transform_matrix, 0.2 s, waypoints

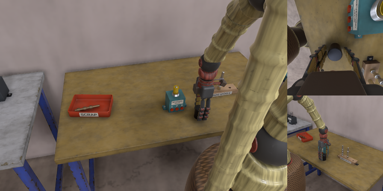R 448 -79 854, -1 0 -100, 99 -17 -1, 64. Camera -191 394 1610, 72 -22 -65, -30 -95 -2
matrix: 0.168 0.986 -0.011 0.448 0.986 -0.168 0.004 -0.079 0.002 -0.012 -1.000 0.854; gripper: 0.064

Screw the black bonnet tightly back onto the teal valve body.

gripper: 0.036
